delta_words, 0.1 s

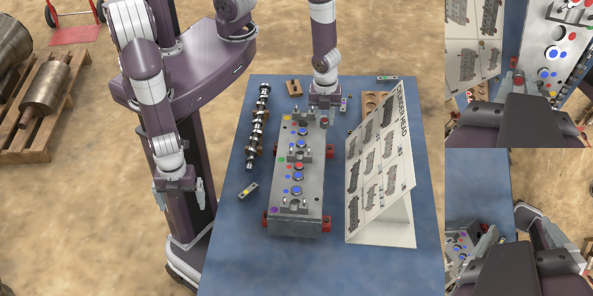R -220 965 803, 0 100 -1, -100 0 6, 94. L 196 1017 1137, 1 100 0, -98 1 19, 28. Base. Camera 1196, -8 69 72, 99 12 0

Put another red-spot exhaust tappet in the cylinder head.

R right 0 L left 39 up 7 near 37 tipaway 0 close 11 B500500500
